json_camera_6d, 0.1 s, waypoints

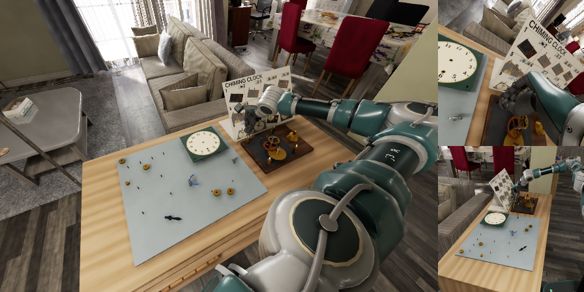R 134 -82 747, 0 69 73, -18 -72 68, 4, tips 14 35 124, 24 53 126, 6 55 125, -11 42 58, -22 41 53. Base. Head -49 47. Camera 645, 0 -68 -73
{"arm": {"position": [0.134, -0.082, 0.747], "rotation": [-0.984, 0.131, -0.118, -0.177, -0.715, 0.676], "gripper": 0.004, "thumb": [0.014, 0.035, 0.124], "index": [0.024, 0.053, 0.126], "middle": [0.006, 0.055, 0.125], "ring": [-0.011, 0.042, 0.058], "little": [-0.022, 0.041, 0.053]}, "base": [0.000, 0.000, 0.000], "head": [-0.849, 0.822]}

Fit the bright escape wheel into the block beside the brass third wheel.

{"arm": {"position": [0.224, -0.098, 0.789], "rotation": [-0.999, -0.022, 0.032, 0.038, -0.731, 0.682], "gripper": 0.000, "thumb": [0.016, 0.042, 0.123], "index": [0.023, 0.049, 0.124], "middle": [0.006, 0.052, 0.125], "ring": [-0.010, 0.042, 0.057], "little": [-0.021, 0.041, 0.053]}, "base": [0.000, 0.000, 0.001], "head": [-0.847, 0.822]}
